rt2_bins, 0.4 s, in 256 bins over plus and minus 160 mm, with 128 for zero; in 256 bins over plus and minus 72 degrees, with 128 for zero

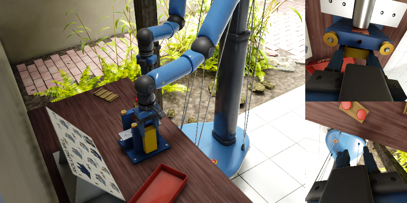R 418 -20 965, 0 0 -100, 50 -87 0, 35. L 604 328 947, 0 0 -100, -100 -1 0, 53. Base. Camera 987 1169 1778, -35 -72 -60, -87 48 -7

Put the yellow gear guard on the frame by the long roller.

0 128 128 128 128 128 128 161 128 124 117 128 128 128 137 128 128 128
